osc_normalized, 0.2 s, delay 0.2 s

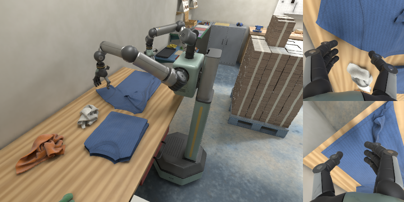R 481 -254 986, -1 -1 -100, -87 49 0, 55, tips 0 -37 145, 23 35 146, 0 35 146, -23 36 147. L 630 296 973, 2 0 -100, -100 9 -2, 79, tips 0 49 145, 23 -47 147, 0 -47 146, -23 -47 146. Base. Camera -158 1257 1635, 31 -77 -55, -92 -39 3

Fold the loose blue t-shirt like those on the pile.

[-0.008, 0.002, 0.005, 0.000, 0.000, 0.000, 0.12, 0.000, 0.000, 0.000, 0.000, 0.000, 0.000, 0.000, 0.000, 0.000, 0.000, 0.000, 0.000, -0.007, 0.002, 0.005, 0.000, 0.000, 0.000, -0.26, 0.000, 0.000, 0.000, 0.000, 0.000, 0.000, 0.000, 0.000, 0.000, 0.000, 0.000, 0.000, 0.098, 0.010, 0.000]
